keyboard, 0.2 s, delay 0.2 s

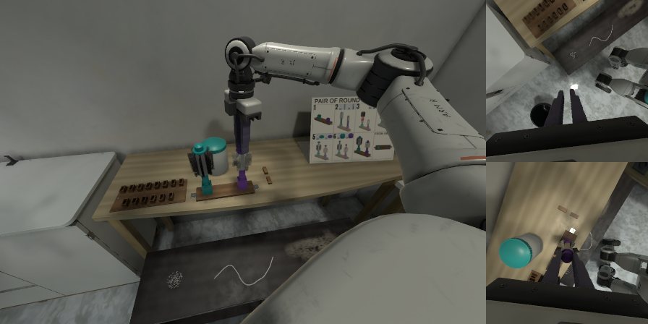R -3 315 452, 0 100 0, 48 0 -87, 26. L -434 259 62, 3 100 9, 95 0 -32, 15. Base. Head -35 40. Camera 526, 0 64 77, 100 0 0

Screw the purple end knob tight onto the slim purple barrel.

R> e11 x10
